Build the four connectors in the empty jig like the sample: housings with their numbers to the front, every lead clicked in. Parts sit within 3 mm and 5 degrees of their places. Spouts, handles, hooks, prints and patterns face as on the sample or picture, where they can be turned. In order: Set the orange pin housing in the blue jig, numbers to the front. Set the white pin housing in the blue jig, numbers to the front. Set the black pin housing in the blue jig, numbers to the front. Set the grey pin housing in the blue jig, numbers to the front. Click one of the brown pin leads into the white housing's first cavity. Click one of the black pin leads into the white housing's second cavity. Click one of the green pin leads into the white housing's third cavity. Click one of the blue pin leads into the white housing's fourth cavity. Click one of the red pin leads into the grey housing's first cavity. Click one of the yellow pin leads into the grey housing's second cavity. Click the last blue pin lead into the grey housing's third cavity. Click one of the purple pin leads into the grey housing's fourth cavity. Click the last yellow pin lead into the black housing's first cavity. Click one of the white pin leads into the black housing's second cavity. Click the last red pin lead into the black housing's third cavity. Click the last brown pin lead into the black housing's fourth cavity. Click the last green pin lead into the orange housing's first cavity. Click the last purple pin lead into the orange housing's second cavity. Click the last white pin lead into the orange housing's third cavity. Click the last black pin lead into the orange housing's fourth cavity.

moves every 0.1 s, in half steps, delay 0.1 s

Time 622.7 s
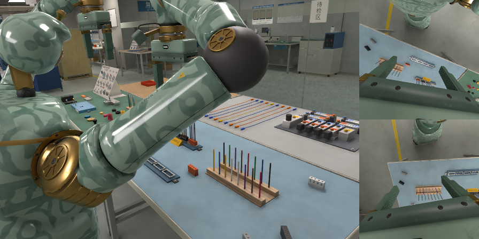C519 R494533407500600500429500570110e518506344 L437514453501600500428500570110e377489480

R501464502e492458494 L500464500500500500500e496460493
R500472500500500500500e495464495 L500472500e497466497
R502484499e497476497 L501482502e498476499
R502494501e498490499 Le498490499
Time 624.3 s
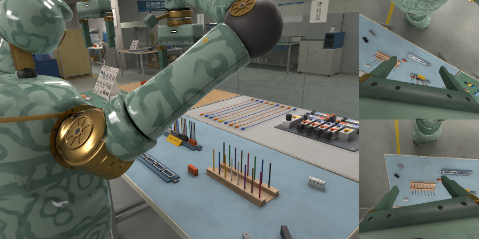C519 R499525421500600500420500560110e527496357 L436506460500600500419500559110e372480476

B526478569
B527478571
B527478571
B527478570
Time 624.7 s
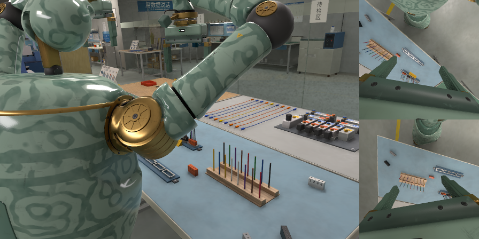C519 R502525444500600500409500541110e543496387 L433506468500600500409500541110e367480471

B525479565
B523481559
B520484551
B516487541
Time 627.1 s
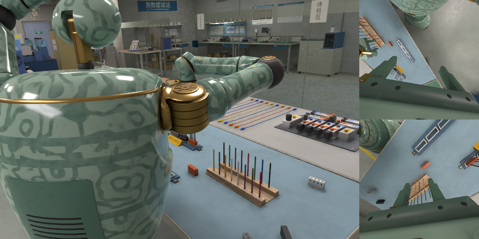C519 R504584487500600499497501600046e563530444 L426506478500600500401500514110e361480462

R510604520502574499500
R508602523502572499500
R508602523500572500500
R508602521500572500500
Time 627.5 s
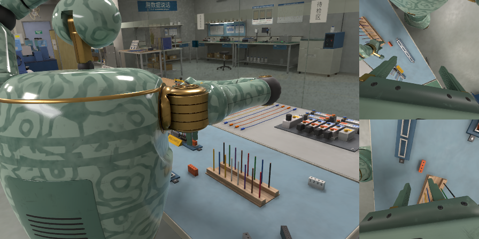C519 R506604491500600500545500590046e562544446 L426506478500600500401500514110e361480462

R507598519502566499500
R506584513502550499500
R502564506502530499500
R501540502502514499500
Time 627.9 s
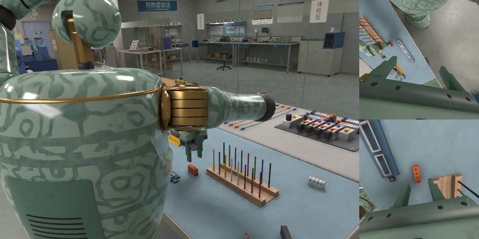C519 R507628495500600499582500557046e559557447 L426506478500600500401500514110e361480462

R500520500
hold
hold
hold
hold
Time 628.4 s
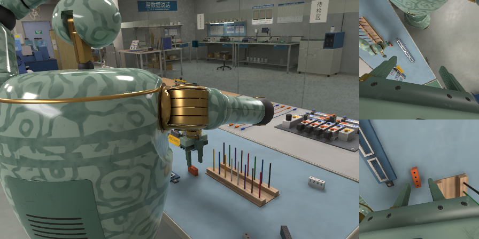C519 R507632495500600500584500554046e558561446 L426506478500600500401500514110e361480462

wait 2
R490512503
R483526505
R488534503
R496532501
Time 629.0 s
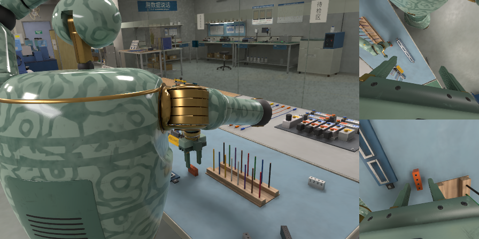C519 R505635496500600500584500554046e557563448 L426506478500600500401500514110e361480462

R499518498
hold
R500500500
R500500500501500502460
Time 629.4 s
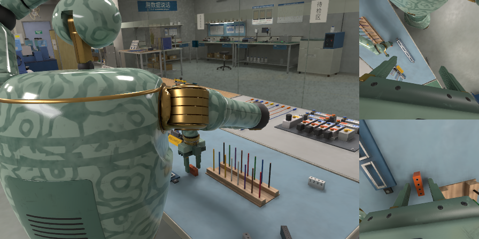C519 R505640496500600499584500554046e555565448 L426506478500600500401500514110e361480462

R500498500501500502460
R500498500500500500465
hold
hold
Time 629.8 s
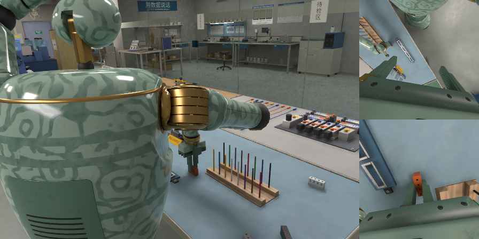C519 R505640496500600500584500554016e556565448 L426506478500600500401500514110e361480462

hold
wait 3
R499482498
R493466498
R474456495
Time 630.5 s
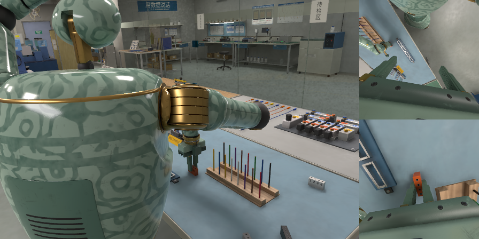C519 R505638496500600500584500554016e556564448 L426506478500600500401500514110e361480462

R450452491500498500500
R428458488500496500500
R416468488500496500500
R415482486500496500500
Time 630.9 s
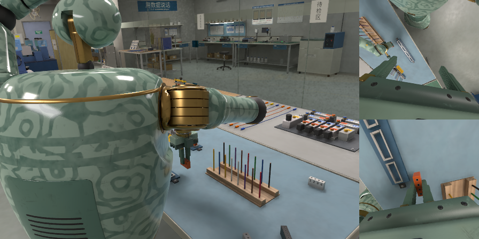C519 R495629495500600500584500555016e553561452 L426506478500600500401500514110e361480462

R426494487500496500500
R452514492
R480530495
R495526497
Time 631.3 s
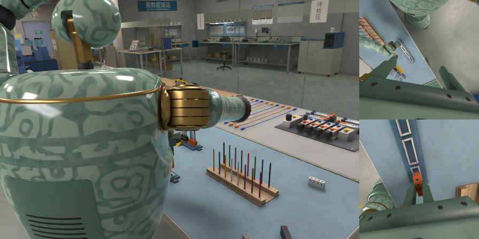C519 R479628492501600500582500557016e543563459 L426506478500600500401500514110e361480462

R500514500
R500506500
hold
hold
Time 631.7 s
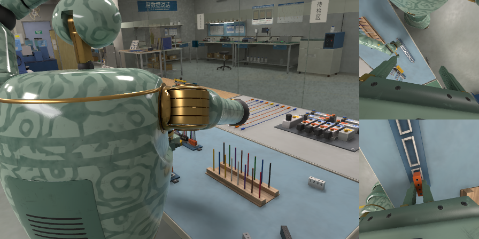C519 R479632492500600500582500557016e542565459 L426506478500600500401500514110e361480462

hold
hold
R499508498500498500500
R499520496500496500500
R498522499
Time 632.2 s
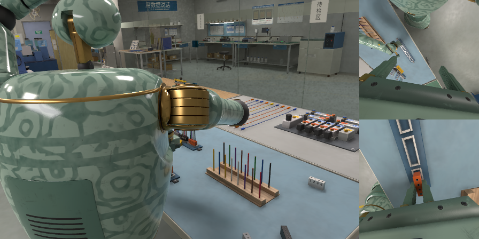C519 R479633492500600500582500558016e542565459 L426506478500600500401500514110e361480462

R499520498
R499518498
R499516498
R499508498
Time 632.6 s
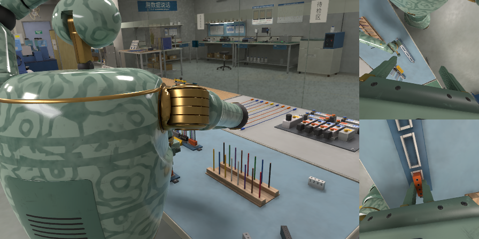C519 R478638492500600500581500558016e541568458 L426506478500600500401500514110e361480462

hold
hold
R499508498500500500519
hold
hold
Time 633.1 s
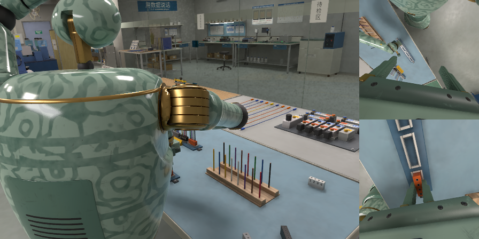C519 R478638492500600500581500558030e541568458 L426506478500600500401500514110e361480462

hold
hold
hold
hold
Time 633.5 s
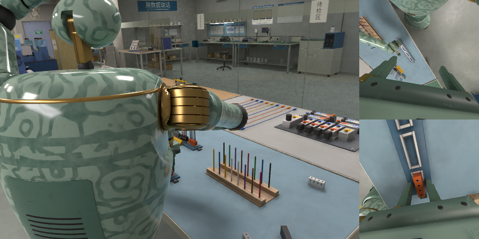C519 R478639492500600500581500558035e541569458 L426506478500600500401500514110e361480462

R500478500500500500512
R502452499
R502426499
R508408498
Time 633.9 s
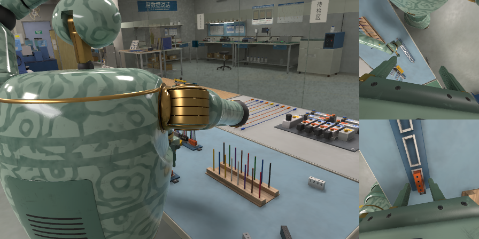C519 R479632492500600500581500558047e542566459 L426506478500600500401500514110e361480462

R528404495500498500500
R551412488
R576438483
R594464480498498499500
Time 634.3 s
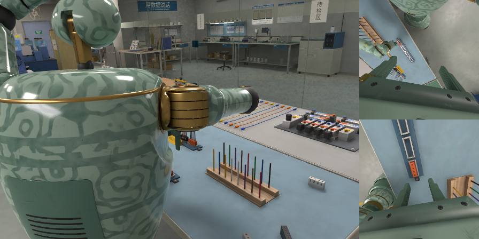C519 R486612490500600501581500559047e549554457 L426506478500600500401500514110e361480462

R606484477
R607494475498498501500
R607498475500496500500
R605500475
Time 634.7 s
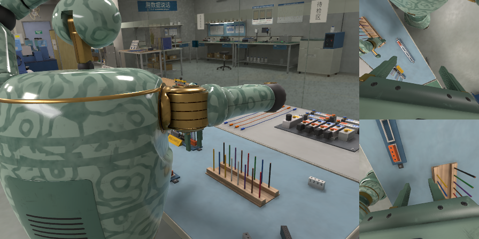C519 R507609486499600500580500560047e565548442 L426506478500600500401500514110e361480462

R608500477499498498500
R608498477
R605498475499498498500
R605498475
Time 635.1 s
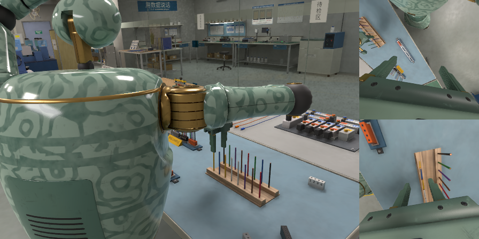C519 R531609481499600500579500562047e575545423 L426506478500600500401500514110e361480462

R606500477498498499500
R608500477
R608498477499498498500
R608498477
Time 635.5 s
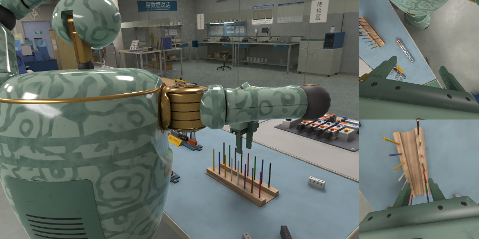C519 R554609475500600500578501563047e578543408 L426506478500600500401500514110e361480462

R608498477499498498500
R606498477499496498500
R606498477
R603500476500498500500
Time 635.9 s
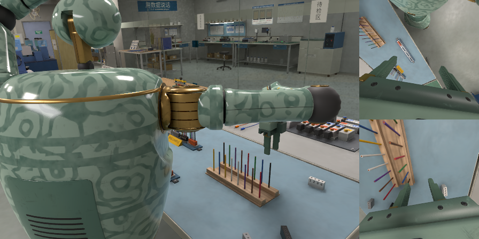C519 R582608470500600500576500565047e579542398 L426506478500600500401500514110e361480462

R606500477
R606502477499498498500
R604512478
R598530479499498498500
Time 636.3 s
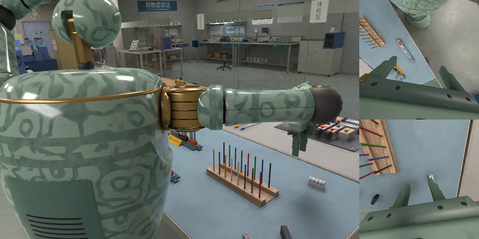C519 R605609464499600500575501566047e579542397 L426506478500600500401500514110e361480462

R574558484499496498500
R553580490
R528580495
R508566498
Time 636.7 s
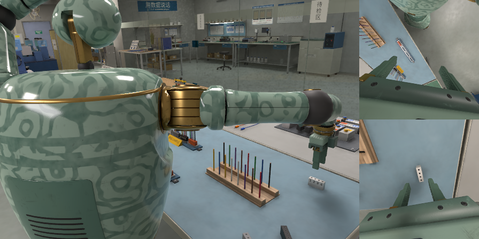C519 R620623461499600500574500567047e579546404 L426506478500600500401500514110e361480462

R498542501
R498522501
hold
hold
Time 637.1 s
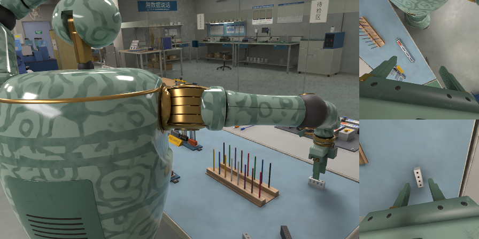C519 R621631461500600500574500567047e578550408 L426506478500600500401500514110e361480462

R498500501
hold
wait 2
R497516503
R495534505
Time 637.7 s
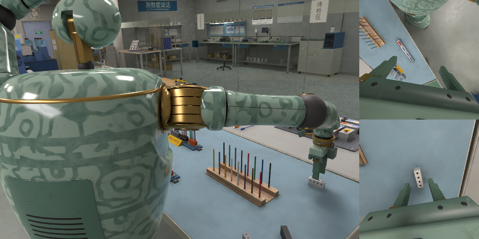C519 R621632461500600500574500567047e578550408 L426506478500600500401500514110e361480462

R497538503
R500534500
R501518498
hold
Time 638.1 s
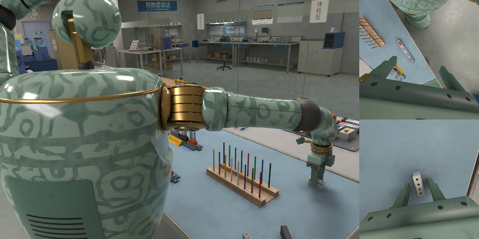C519 R620640462500600500574500567047e576554412 L426506478500600500401500514110e361480462

R500498500
hold
R500500500500500500460
R499500498500500500460
R499498498500500500471
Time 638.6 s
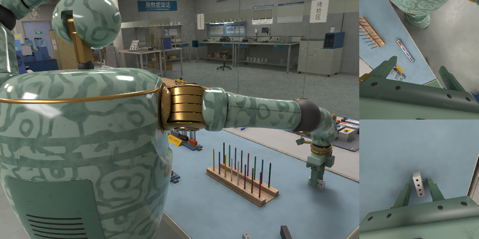C519 R620640462500600500574500567029e576554412 L426506478500600500401500514110e361480462

hold
R500498500
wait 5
R500496500
hold
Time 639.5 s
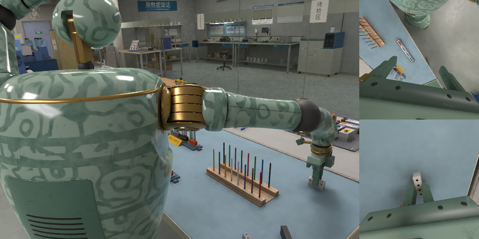C519 R620640462500600500574500567016e576554412 L426506478500600500401500514110e361480462

hold
hold
R498478499
R498454501
R498428501
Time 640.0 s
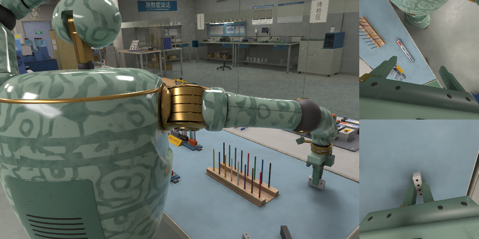C519 R620638462500600500574500567016e577553411 L426506478500600500401500514110e361480462

R496408501500498500500
R484402502
R465406508498496501500
R440422516499494502500
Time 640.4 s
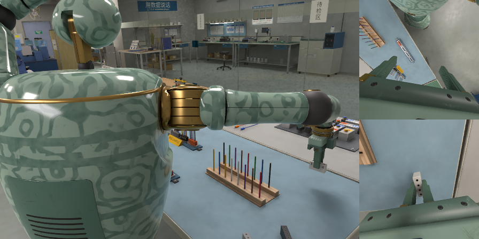C519 R619619462501600500574499568016e579545404 L426506478500600500401500514110e361480462

R417442523501494502500
R403464524500494500500
R395480525501492502500
R393488527501492502500
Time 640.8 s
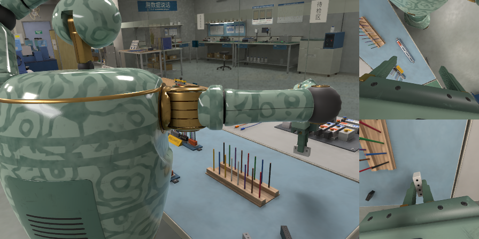C519 R602606466501600500570499571016e579542398 L426506478500600500401500514110e361480462

R393492527501494502500
R391492528501494502500
R391492526499492502500e501498533
R391492526499492502500e498496538
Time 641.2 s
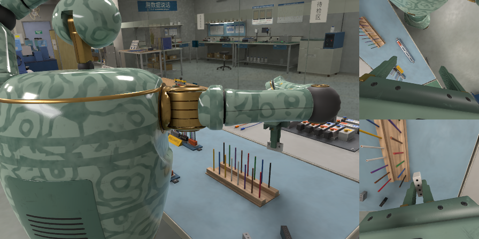C519 R579604472501600500567499575016e579542399 L426506478500600500401500514110e361480462

R393488527501494502500e496496547
R395490525501494502500e493502552
R395490527501492502500
R393492527501492502500
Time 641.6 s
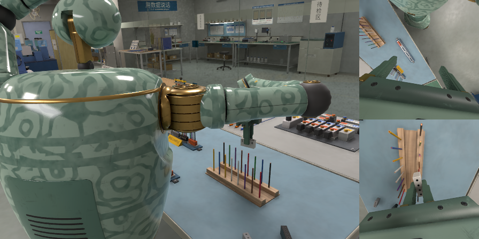C519 R559602477501600500563500578016e578541409 L426506478500600500401500514110e361480462

R395492525501494502500
R397490524501494502500
R397488526500492500500
R397490526500492500500
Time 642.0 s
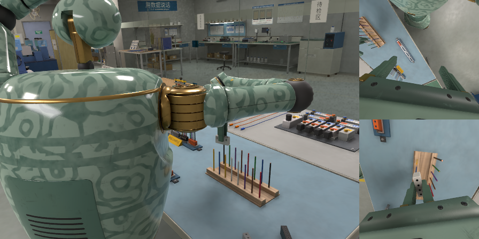C519 R532600484500600500558500581016e574543425 L426506478500600500401500514110e361480462

R395490525501492502500
R397490524501494502500
R397490526501494502500
R398490528501494502500
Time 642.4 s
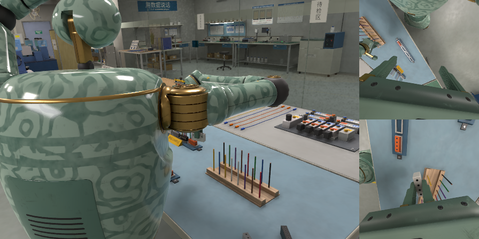C519 R509598490500600500554500584016e564543443 L426506478500600500401500514110e361479462

R395488527500492500500
R395488525502492499500
R397490526502494501500
R397490526501494502500
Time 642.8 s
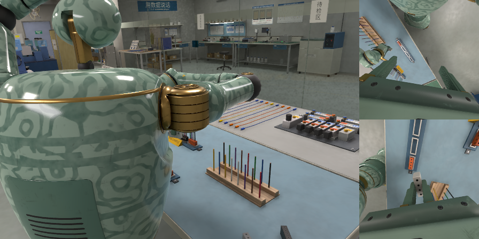C519 R486595496501600499549500587016e548543460 L426506478500600500401500514110e361479462

R397490526501492502500
R395490527502492501500
R399490526502494501500
R405498524502494501500
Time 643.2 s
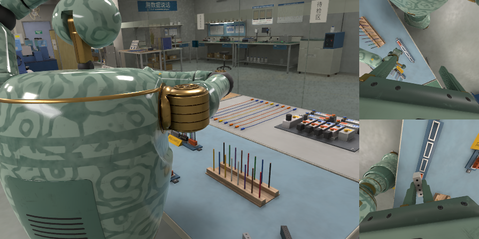C519 R462594501500600499544500590016e528542471 L426506478500600500401500514110e361479462

R417510523500494500500
R448524514500494500500
R479532506
R496520501
